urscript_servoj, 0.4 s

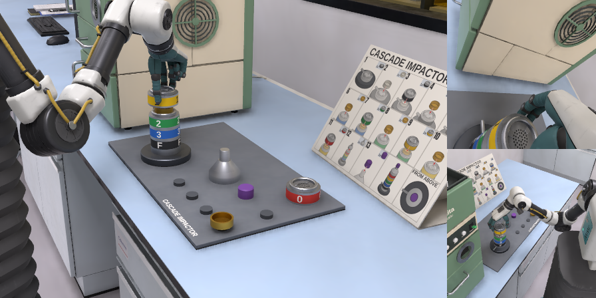R joints 9 21 122 32 -92 -7, 449 -258 175, 0 0 -100, 92 39 0, 64, tips 15 7 125, 24 86 125, 6 86 125, -10 42 56, -22 41 51. Torso joints 417. Base. Camera -551 -1095 581, 77 51 -39, 56 -83 0
servoj([0.1651, 0.3601, 2.1263, 0.5547, -1.6011, -0.1259])
rq_move(85)
set_thumb([0.015, 0.007, 0.125])
set_index([0.024, 0.086, 0.125])
set_middle([0.006, 0.086, 0.125])
set_ring([-0.010, 0.042, 0.056])
set_little([-0.022, 0.041, 0.051])
set_torso([0.417])
set_base([0.000, 0.000, 0.0000])

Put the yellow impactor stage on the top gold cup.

servoj([0.1640, 0.3555, 2.1189, 0.5483, -1.5949, -0.1285])
rq_move(124)
set_thumb([0.016, 0.034, 0.121])
set_index([0.023, 0.072, 0.124])
set_middle([0.006, 0.071, 0.123])
set_ring([-0.011, 0.041, 0.057])
set_little([-0.021, 0.041, 0.052])
set_base([0.000, 0.000, 0.0001])
